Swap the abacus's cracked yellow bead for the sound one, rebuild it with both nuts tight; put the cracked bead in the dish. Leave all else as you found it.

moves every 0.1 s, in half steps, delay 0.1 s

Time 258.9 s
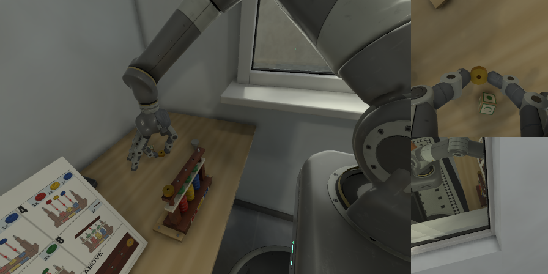C536 R453606382500600500419500442023t500475676i530603672m500521678r470608671e534479363

R518398486499450499500
R532416473499444499500
R547440462499442499500i500497501e555456477
R560462454499440499500e560462478
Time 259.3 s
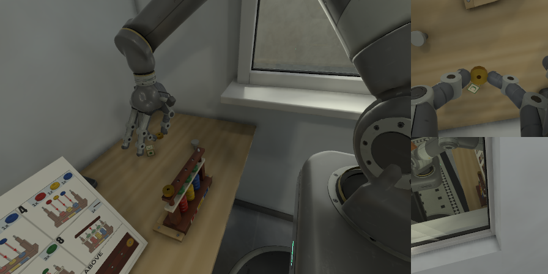C536 R459586378499600500447500415023t500475676i530596675m500521678r470608670e545467357

R568480448499440499500e562466475
R573492442500440500500e564468474
R575498441500440500500e562470473
R571500445499446499500e555476474
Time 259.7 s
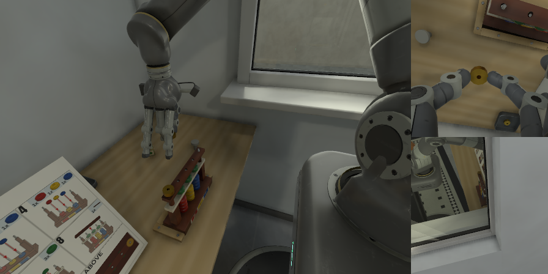C536 R474581366499600501491501400023t500475676i530594676m500521678r470608670e559459351

R561502453499454499500e547482478
R543500466499468499500e533488484
R526500480499480499500e518496492
R511500491e507500498
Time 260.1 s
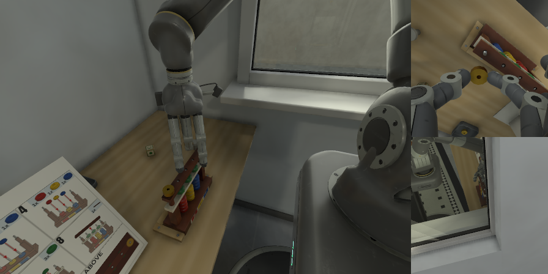C536 R486581357500600500523500403023t500475676i530594676m500521678r470608670e567456347

R503500497499498499500
hold
hold
R510502504
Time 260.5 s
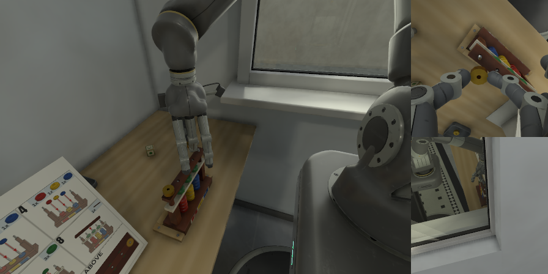C536 R486582357500600500524500403023t500475676i530594676m500521678r470608670e567456347

R522504506
R526506504
R520508502
R510506501
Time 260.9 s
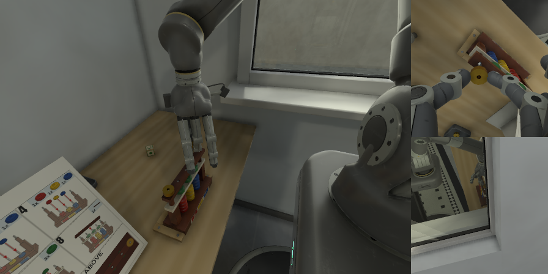C536 R490583357500600500524500403023t500475676i530594676m500521678r470608670e570456346

hold
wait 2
R500500500
R500504500
R500506500
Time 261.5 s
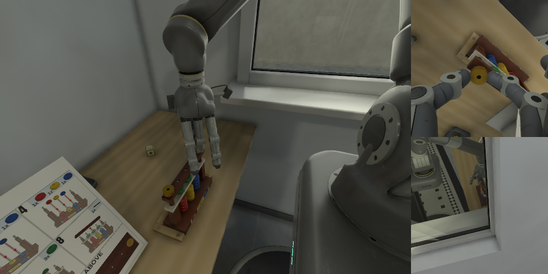C536 R491584358500600500524500403023t500475676i530594676m500521678r470608670e570456346

R500506500
R500506500
R500506500
R500504500
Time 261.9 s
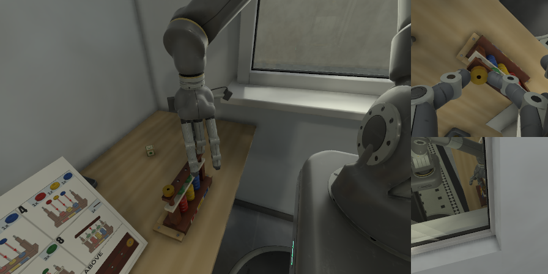C536 R491585358500600500524500403023t500475676i530594676m500521678r470608670e569457347

hold
hold
R500500500500514500500
R501500501500534500500
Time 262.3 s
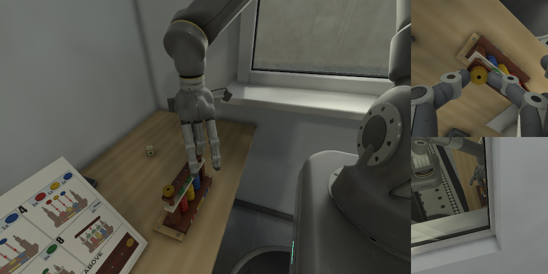C536 R491585358500600500523500403023t500475676i530594676m500521678r470608670e569457347

R501500501500564500500
R500500500500592500500e482482476
R500500500500604500500
R500500500500606500500
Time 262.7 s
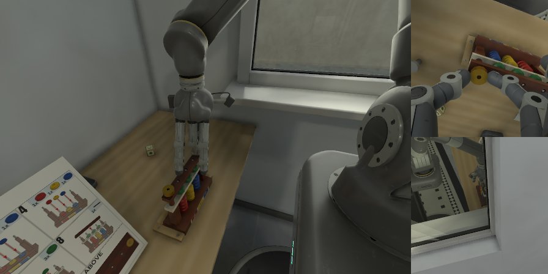C536 R491585358500600500468500405023t500475675i530594676m500521678r470608670e565453342

R501500499501606499500
R501500499500608500500e474482472
R501500499500610500500
R501500499500610500500
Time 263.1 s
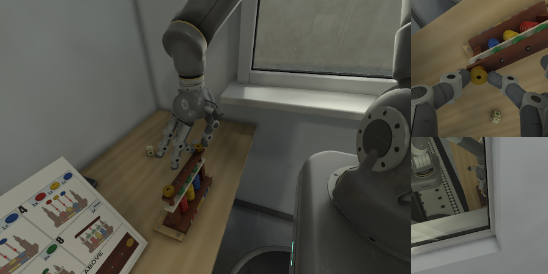C536 R491585358500600500409500459023t500475675i530594676m500521678r470608670e559448335

R499500499500610500500
R500500500500612500500e479488476
R501500499500612500500
R500500497500610500500
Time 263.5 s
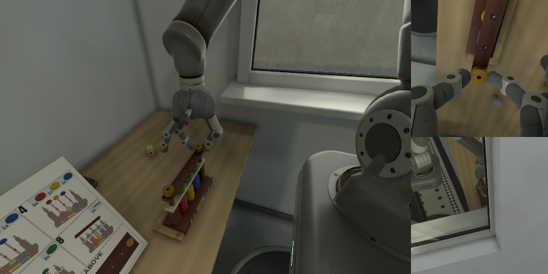C536 R491585358500600500414500551023t500475675i530594676m500521678r470608670e553445329

R500500497500608500500
R499500499500606500500
R499500499500604500500e486496485
R499500499500604500500
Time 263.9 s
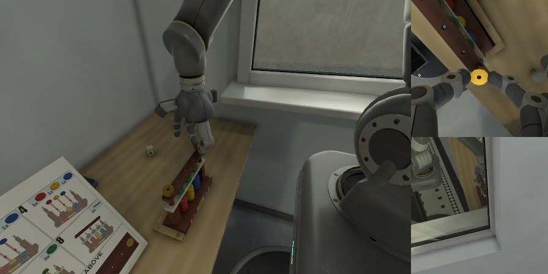C536 R491585358500600500469500595023t500475675i530594676m500521678r470608670e549444324

R501500499500604500500
R500500497501606501500
R499500499501606501500
R500500500500604500500
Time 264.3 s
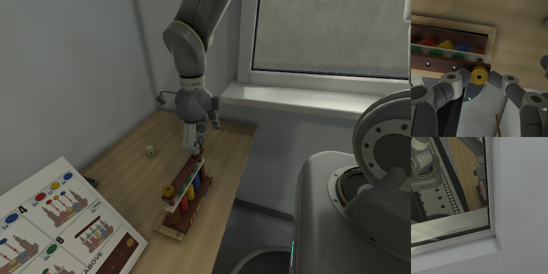C536 R491585358500600500548500588023t500475675i530594676m500521678r470608670e545443320

R500500500500604500500e490498493
R500500500500606500500
R500500500500606500500
R500500500500604500500
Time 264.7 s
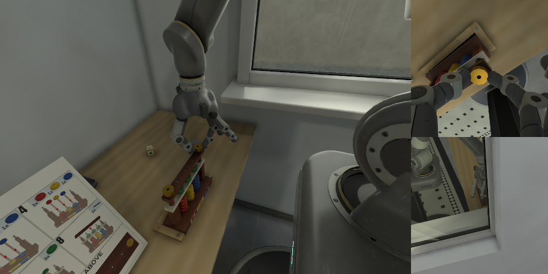C536 R491586358500600500596500526023t500475675i530594676m500521678r470608670e542442318

R500500500500600500500
R500500500500586500500
R501500501500564500500
R501500501500532500500
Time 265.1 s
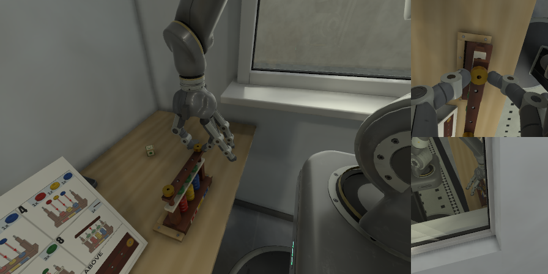C536 R491586358500600500591500458023t500475675i530594676m500521678r470608670e540442315

hold
hold
R500500500500496500500t500505499m500491497
R500498500500490500500t500501500m500498500
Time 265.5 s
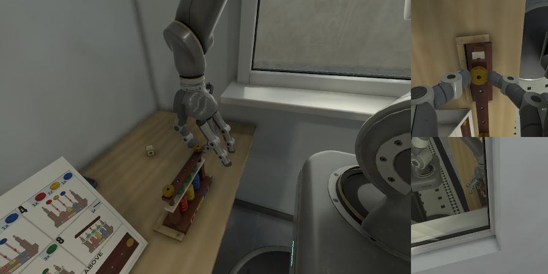C536 R491586358500600500587500451023t500475675i530594676m500521678r470608670e540442315

R501498501500474500500t500499500m500501500
R501500501500456500500t500498500m500502500e510502509
R500500500500432500500t500497499m500503499
R500500500500410500500t500496500m500504500
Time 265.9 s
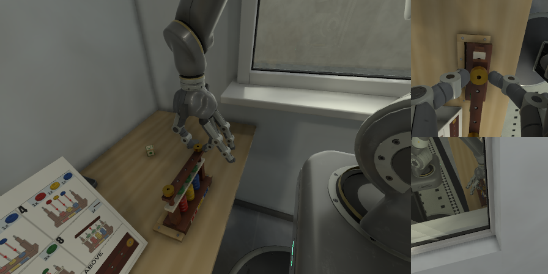C536 R491585358500600500597500475027t500473676i530594676m500523678r470608670e542442317

R500500500500400500500t500497500i500509496m500505500r500505497
R500500500500398500500i500519490r500508494
R500500500500396500500i500520488r500511492e516502515
R500500500500394500500i500516489
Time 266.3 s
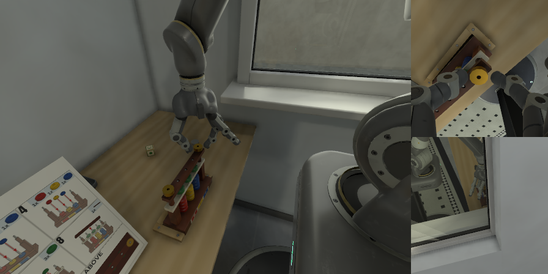C536 R491585358500600500582500557035t500470676i530611668m500528678r470613667e544442319

R501500501500394500500i500512491r500506495
R500500500500394500500i500509493r500505496
R499500499500392500500r500505496e518504519
R500500500499392501500
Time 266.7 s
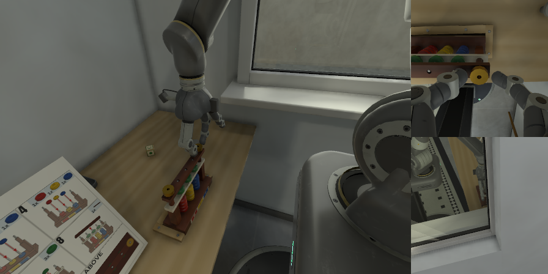C536 R491585358500600500524499597035t500470676i530623659m500528678r470618663e547443322

R501500501499394501500i500501499r500505495
R500500500500394500500i500501499
R499500499501394499500r500504496
R500500500500394500500r500503497e523508526
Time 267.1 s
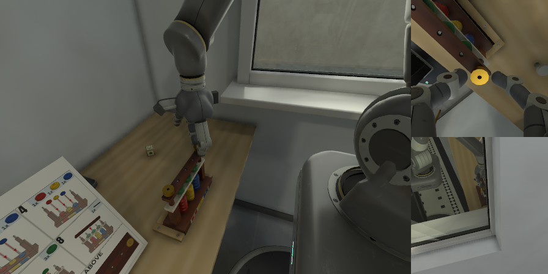C536 R491585358500600500445500583035t500470676i530624657m500528678r470620661e551444326

R500500500500394500500r500503497
R500500500500394500500
R499500499499394499500r500503497e524514527
R500500500499394499500r500503497
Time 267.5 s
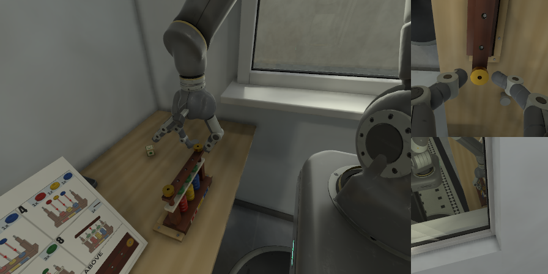C536 R491585358500600500401500517035t500470676i530624657m500528678r470619662e556447332

R501500501500392500500r500503497
R500500500500392500500r500503497e527516533
R501500499500394500500
R501500501500394500500r500505496
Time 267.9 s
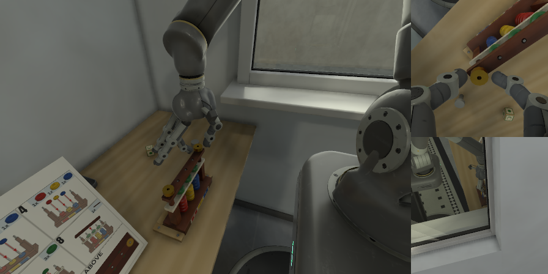C536 R491585358500600500421500439035t500470676i530624657m500528678r470616664e562450339

R500500500500394500500e526522531
R499500499500394500500r500506495
R500500500500394500500r500505496
R501500499500398500500r500505496e523524528
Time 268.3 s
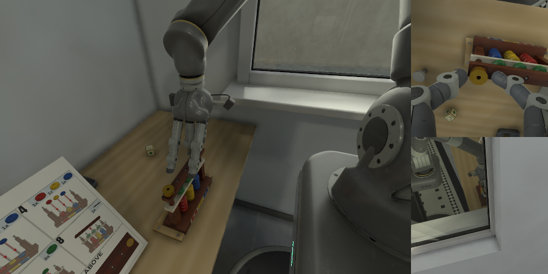C536 R491585358500600500491500400035t500470676i530624657m500528678r470621661e568455345

R501500499500410500500
R500502500500426500500
R500502500500454500500
R500500500r500502498
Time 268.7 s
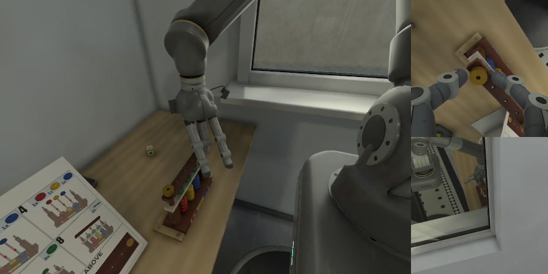C536 R491586358500600500552500414035t500470676i530624657m500528678r470623659e571459349

R500498500500498500500
hold
Rt500501500m500498500r500502498
Rt500510500m500490500
